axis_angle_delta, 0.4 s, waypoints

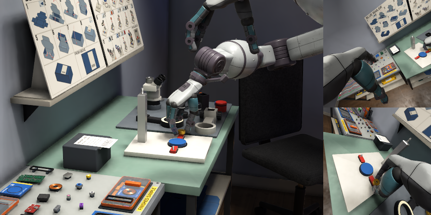R 744 6 49, 0 0 -100, 79 62 0, 13, tips 21 35 153, 24 81 155, 9 55 88. L 567 445 426, 0 0 -100, -100 0 0, 119, tips 22 14 152, 30 -130 154, 6 -130 154. Base. Camera 436 1715 662, 21 -93 -30, -98 -22 1

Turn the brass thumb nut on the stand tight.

right position: 0.0 0.0 0.0; gripper: 0.3; thumb: -2.0 0.8 0.0; index: 1.8 -0.7 0.0; middle: 0.0 0.0 0.0
base: 0.0 0.0 0.0
